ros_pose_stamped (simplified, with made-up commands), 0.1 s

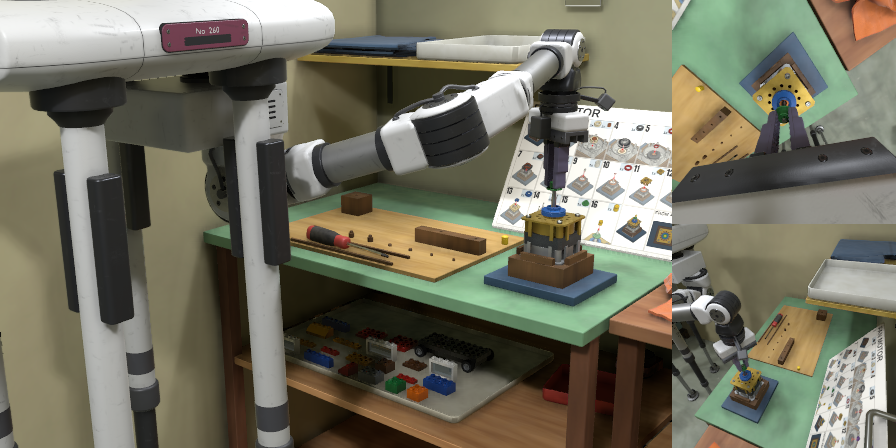R 664 -327 972, 0 0 -100, -48 -87 0, 14. Base. Camera -696 -983 1309, 73 62 -27, 64 -77 -2
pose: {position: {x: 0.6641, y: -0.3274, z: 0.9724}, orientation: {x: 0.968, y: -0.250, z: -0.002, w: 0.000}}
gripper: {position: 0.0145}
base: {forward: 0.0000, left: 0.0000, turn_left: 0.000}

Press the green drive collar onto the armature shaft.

pose: {position: {x: 0.6641, y: -0.3274, z: 0.9674}, orientation: {x: 0.968, y: -0.250, z: -0.002, w: 0.000}}
gripper: {position: 0.0002}
base: {forward: -0.0001, left: -0.0002, turn_left: 0.000}
